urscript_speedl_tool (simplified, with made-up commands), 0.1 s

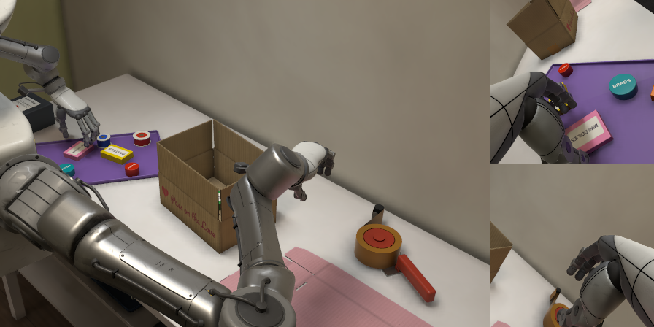R 140 774 1110, 21 91 36, 46 -42 78, 54, tips 13 16 134, 25 85 135, 6 86 135, -12 87 131. L -485 989 1633, 0 100 0, -90 1 44, 69, tips 12 -8 134, 25 -93 136, 7 -94 135, -11 -94 132. Base. Camera 1046, 1 55 84, 100 -1 0

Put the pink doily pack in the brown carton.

right: speedl(in_tool([0.000, 0.000, 0.000, 0.00, 0.00, 0.00]), a=5)
right: rq_move(123)
right: set_thumb([0.000, 0.000, 0.000])
right: set_index([0.000, 0.000, 0.000])
right: set_middle([0.000, 0.000, 0.000])
right: set_ring([0.000, 0.000, 0.000])
left: speedl(in_tool([0.005, -0.004, 0.109, 0.00, 0.00, 0.00]), a=5)
left: rq_move(84)
left: set_thumb([0.000, 0.000, 0.000])
left: set_index([0.000, 0.000, 0.000])
left: set_middle([0.000, 0.000, 0.000])
left: set_ring([0.000, 0.000, 0.000])
set_base([0.000, 0.000, 0.00])
